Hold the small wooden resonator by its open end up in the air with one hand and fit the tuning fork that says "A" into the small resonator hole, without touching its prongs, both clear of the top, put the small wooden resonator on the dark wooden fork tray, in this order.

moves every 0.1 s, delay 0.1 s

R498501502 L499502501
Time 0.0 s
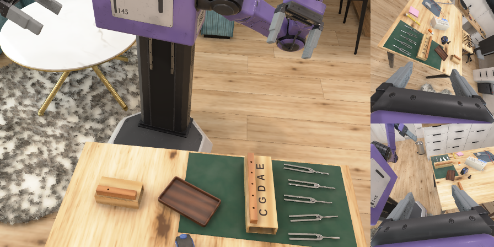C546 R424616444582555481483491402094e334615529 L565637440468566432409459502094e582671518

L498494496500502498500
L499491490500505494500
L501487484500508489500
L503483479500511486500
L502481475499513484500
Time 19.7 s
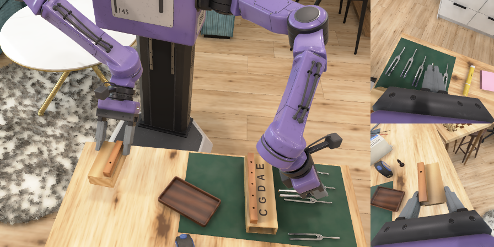C546 R457681396486571431402500520059e390604473 L578684369555583502506499400003e565620448

R510498501500493500500 L450489511498499522500
R510499502500492500500 L450488511498499522500
R509499502499492500500 L450488511498499523500
R509498502499492500500 L449487511498499523500
R509498502499493500500 L449487511498499523500
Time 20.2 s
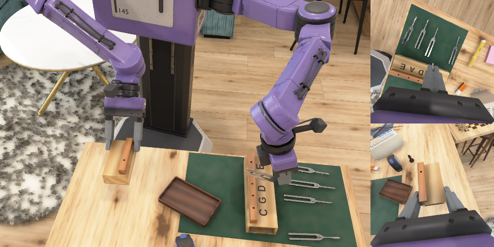C546 R463680397495570429400500508059e390603473 L556678374523597500508498400003e570619452

R510499502500493500500 L449487511498499523500
R510499502500493500500 L449487510498499523500
R510499501500493501500 L449486510498499523500
R510498501499492501500 L448485510498499522500
R509498502499492500500 L449485511498499522500e514515514
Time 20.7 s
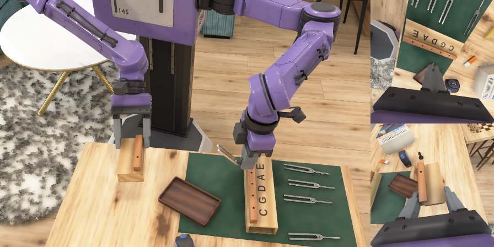C546 R470679398503571429400500496059e391604473 L534671379488599496510498401003e574621455

R509499502499493500500 L449485510498499523500e514517514
R509499502500493500500 L449485510498499523500
R510499502500493500500 L449484510497499523500
R510499502500493500500 L450484510497499522500
R508499502499493500500 L450483510498499523500
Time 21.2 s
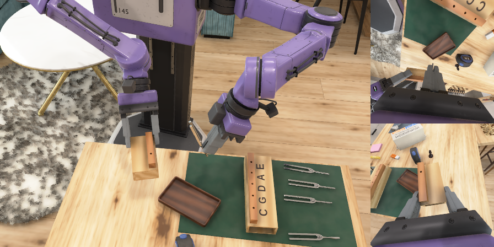C546 R476678399511571430401500484059e391604472 L512663385455589493513498401003e577625457

R507499502499494500500 L451485510498499522500
R504500501500495500500 L455492508498499519500
R502500501500497500500 L462500506499499514500
R499501500500498500500 L474507503500500508500
R498501500 L485510500500500504500
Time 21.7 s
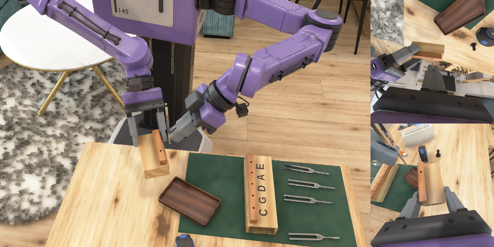C546 R480677399517571431403500476059e391605472 L493659389431572490515500401003e578628458

L491510500
L494508500
L495506500
hold
hold
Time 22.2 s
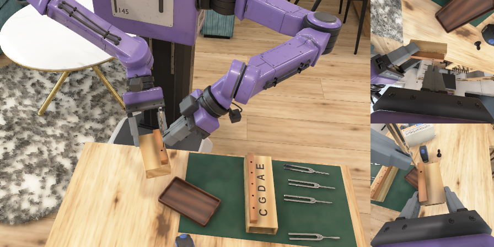C546 R480677399518571431403500475059e391605472 L490662389430570490514500401003e577629457

hold
L498502501
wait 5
L496503500
hold
hold
hold
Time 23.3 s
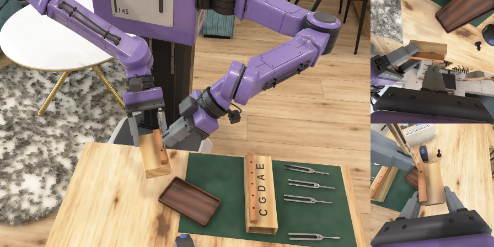C546 R480677399518571431403500475059e391605472 L490662389430570490514500401003e577629457

hold
L497502501
L497503501
L496504500
L496505500
L496506500501500500500
L496506500
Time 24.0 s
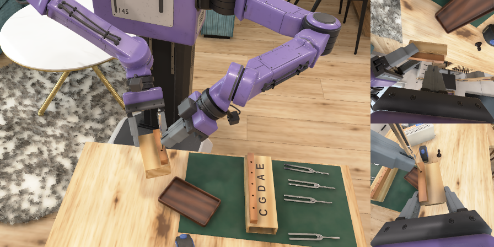C546 R480677399518571431403500475059e391605472 L490663389430570490514500401003e577629457

L496505500
hold
L497502501
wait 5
L498501501
hold
L498502501
L498503501
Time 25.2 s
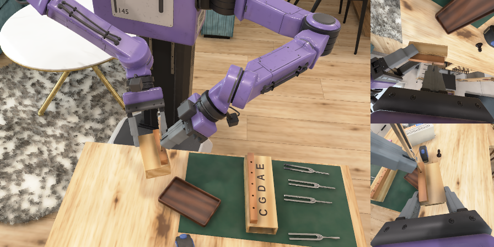C546 R480677399518571431403500475059e391605472 L489664389429570490515500401003e577630457

L498505501
L497505501
L497505500
hold
R496501499 L497503501
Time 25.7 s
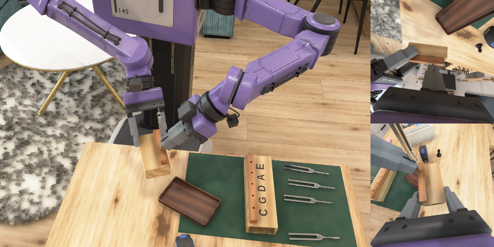C546 R480677399518571432403500475059e391605472 L489665389429570490515500401003e577630457

hold
hold
L497505501
L497508501
L497510501
